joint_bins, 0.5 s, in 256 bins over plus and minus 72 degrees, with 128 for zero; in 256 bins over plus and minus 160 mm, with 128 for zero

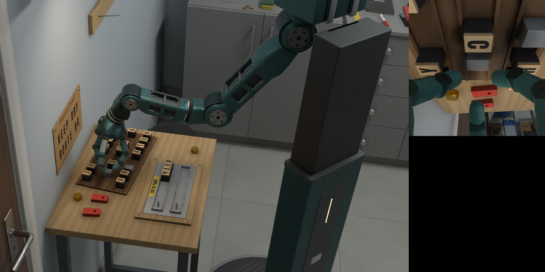R joints -55 30 75 -6 -71 -126, 349 469 59, -28 34 -90, -95 -20 23, 39, tips 0 -28 152, 24 14 153, -24 14 153. Torso joints 746. Base. Camera -946 1174 1239, 62 -53 -58, -61 -79 7

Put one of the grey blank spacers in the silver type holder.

128 127 125 127 132 131 67 128 128 128 128 128 128 128 128 128 128 128 128 128
